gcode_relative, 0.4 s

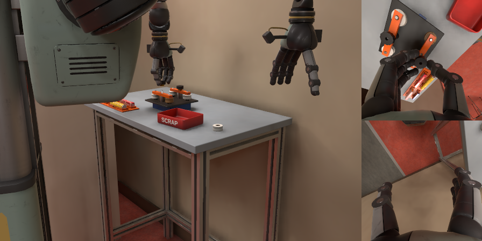R 563 61 183, 0 0 -100, 0 100 0, 126, tips 0 -75 145, 23 74 147, 0 74 147, -23 74 147. L 339 589 118, 1 -1 -100, -67 -74 0, 23, tips 0 19 145, 23 -14 145, 0 -21 148, -23 -13 145. Base. Camera 24 -720 353, 27 92 -28, 96 -29 -1

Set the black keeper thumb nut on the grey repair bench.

T1 G91 G1 X0.3 Y0.0 Z-0.2
T2 G91 G1 X-9.3 Y-6.3 Z1.8 A-0.1 B0.1 C-1.5 S7.9
T2 M100 (thumb) 0.0 2.2 0.2
T2 M100 (index) 0.0 -1.4 0.6
T2 M100 (middle) 0.0 -0.9 0.4
T2 M100 (ring) 0.0 -1.1 0.2
